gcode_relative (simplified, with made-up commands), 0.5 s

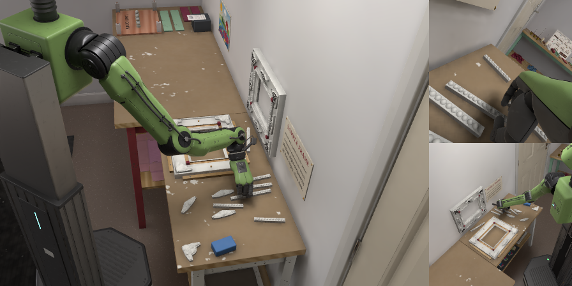R 317 -571 21, -2 -3 -100, -70 -71 4, 11, tips 17 29 107, 17 66 108, 6 43 74, -10 40 66. Base. Camera -708 -954 1171, 68 35 -64, 48 -88 3

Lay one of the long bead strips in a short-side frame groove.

G91 G1 X-0.6 Y-4.2 Z-15.2 A0.7 B-0.3 C0.0 S11.1
